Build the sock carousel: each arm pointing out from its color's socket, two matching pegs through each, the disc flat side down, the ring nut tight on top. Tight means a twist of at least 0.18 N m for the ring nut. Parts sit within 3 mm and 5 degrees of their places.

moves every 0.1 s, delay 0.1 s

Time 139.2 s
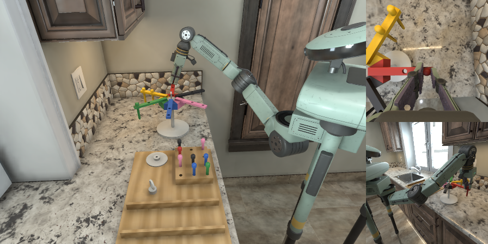C532 R486612541469595499503502600022e573606513

hold
hold
hold
R500499500
R501490498
R502481493
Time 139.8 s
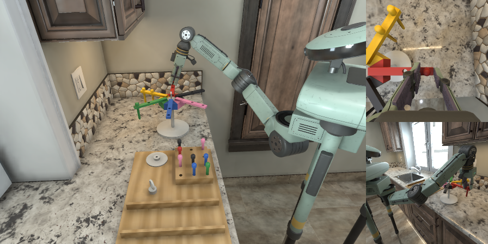C532 R486612541469595499503502600030e573605512

R506479478e506489497
R511483463501499500500e515494503
R515489453e518500507
R517494449500498500500e521498507
R517499447e523496506
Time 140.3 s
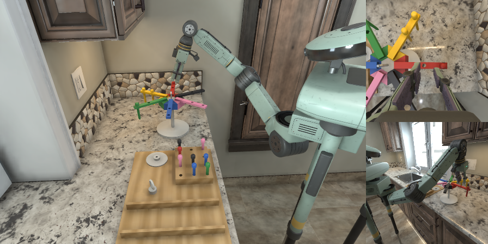C532 R491603524468595500502500600030e580602513

R517502447499498499500e518497504
R517504445499497499500e513499503
R516505447499497500500e508502503
R516507448498497500500e505502502
R517508447498497499500e502501501
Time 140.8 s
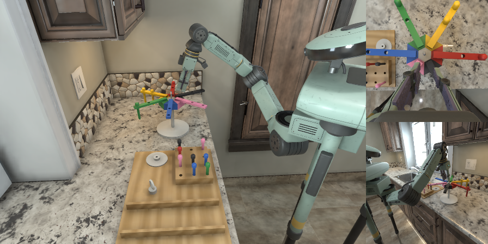C532 R498605495468595499497500600030e587601514

R517509448499497499500e500499500
R517510447500497499500e498498499
R517511446499497500500e496497497
R516512446499497500500e494495496
R516513448499497499500e491494495
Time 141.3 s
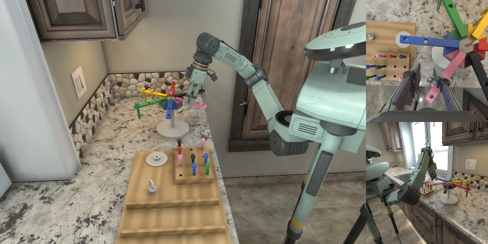C532 R506610466468595498492500600030e586599513

R516513449499497499500e487494494
R516515448499497499500e481496492
R516516447499497500500e479495490
R516517448499497500500e481491488
R516517450e476492486
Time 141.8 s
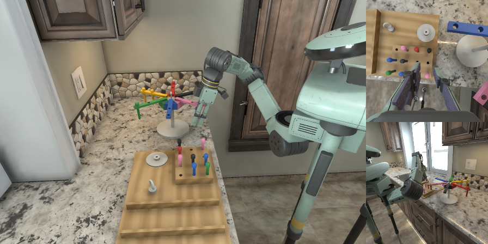C532 R513618438469595496487500599030e577595509

R516519450500498499500e464499483
R515522451e457504480
R514525454e455509478
R512526461e465505479
R508527475e479505488
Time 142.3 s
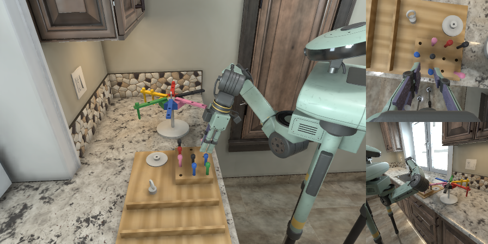C532 R520630412470595496485500599030e556596498

R503525491e486514498
R501519499e488520503
R499511501499500500500e491516502
R500504500e495509501
Re498503500
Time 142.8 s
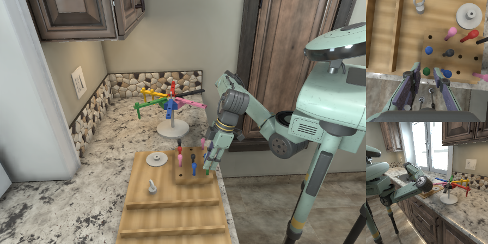C532 R521640408470595495485500599030e550602498

R500500500
hold
R500500500500500500482
R500500500
hold
hold
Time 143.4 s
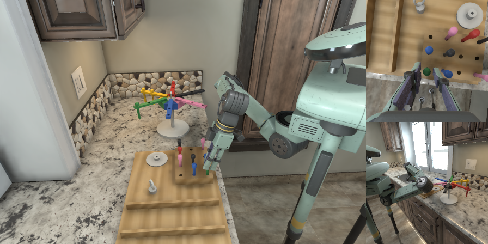C532 R521640407470595495485500599021e550603498

hold
hold
R500499500500500500495
R500491500
R500482500
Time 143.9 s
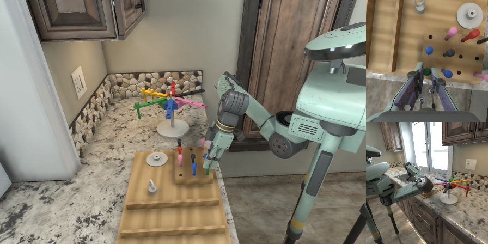C532 R521638407470595495485500599016e550602498

R500477500
R500478500
R500487500
R500496500
hold
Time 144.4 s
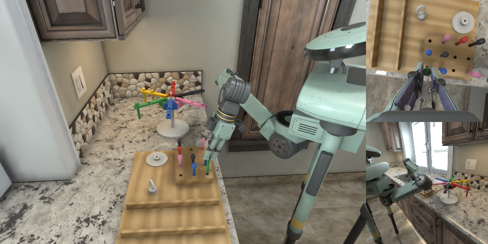C532 R521630408470595495485500599016e551599496

hold
R495492504
R490482510
R485474517
R480468522
R476464526
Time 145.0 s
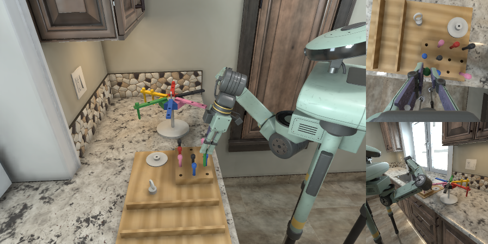C532 R517621413470595495485501599016e553599498

R474464529e508495504
R472466531e508494503
R471468533
R471472533501500501500e511490502
R469474534e516484501
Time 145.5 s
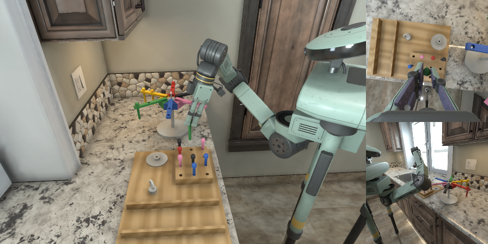C532 R503603430470595494485501599016e557596499

R469476536e510488499
R468477537e502494497
R467481538e498496495
R466483538e496496493
R466486539e494496492
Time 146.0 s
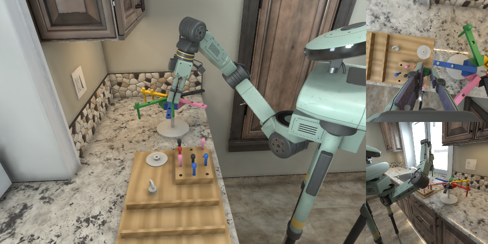C532 R487591451470595495485501599016e558591496

R465489540e492496491
R465493540e491496489
R464496541e489496486
R465502540e488499486
R467508537e487501487
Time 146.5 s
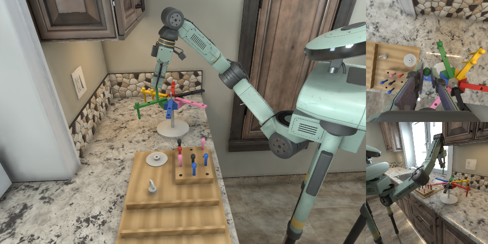C532 R469586474470595494485501599016e551589490

R475513528
R483515518
R491513508
R497510502
R500505500
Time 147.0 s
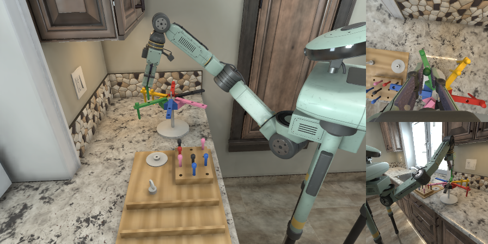C532 R460593485470595495485500599016e548592489

R500502500
hold
hold
R500501500
hold
hold
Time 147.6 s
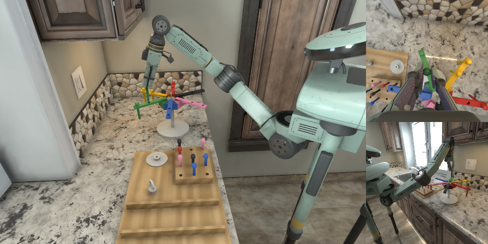C532 R460594485469595495485500599016e548593490

R501502500
R501504500
R500507501
R500509500
R500512500
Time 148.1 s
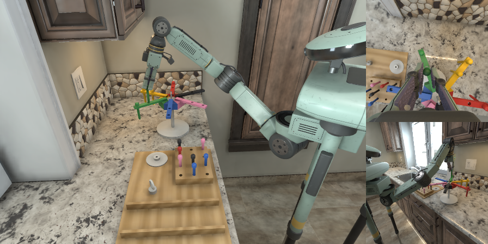C532 R460596485469595495485500599016e549595492

R500515500
R500520500499500500500
R500522500e505512513
R500522500
R500520500
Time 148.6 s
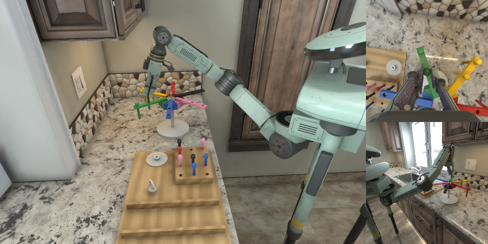C532 R460606485469595495485501599016e552602498

R500517500
R500511500
R500506500
hold
R500500500
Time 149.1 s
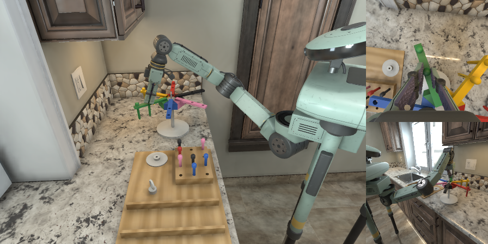C532 R460612485469595495485501599016e552605501

hold
R500500500500500500514
hold
hold
hold
R500499500
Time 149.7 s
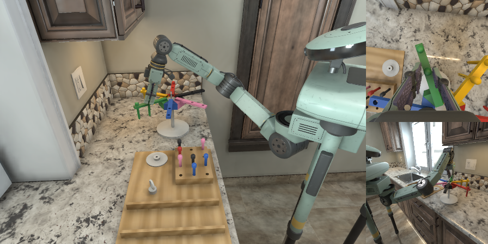C532 R460612485469595495485501599031e552605501

R501490498
R503481493
R509478480
R516481468e504488496
R521485459e506489498
